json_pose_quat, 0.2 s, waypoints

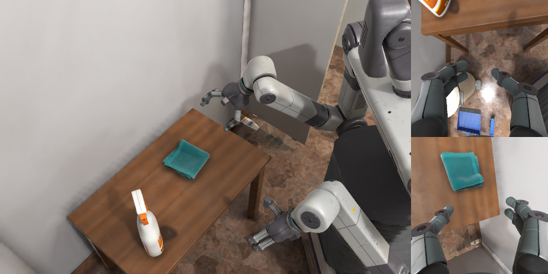R 573 -312 616, 57 -9 -82, 55 -69 46, 94, tips 0 -56 145, 12 55 147, -12 55 147. L 494 104 570, 46 -18 -87, -72 -65 -25, 42, tips 0 30 145, 12 -29 147, -12 -29 147. Camera 646 531 1567, -2 -62 -78, -100 8 -3
{"right": {"position": [0.573, -0.312, 0.616], "rotation": [0.155, 0.883, 0.359, 0.258], "gripper": 0.094, "thumb": [0.000, -0.056, 0.145], "index": [0.012, 0.055, 0.147], "middle": [-0.012, 0.055, 0.147]}, "left": {"position": [0.494, 0.104, 0.570], "rotation": [0.020, -0.872, 0.417, -0.257], "gripper": 0.042, "thumb": [0.000, 0.030, 0.145], "index": [0.012, -0.029, 0.147], "middle": [-0.012, -0.029, 0.147]}}

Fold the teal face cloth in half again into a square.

{"done": true}
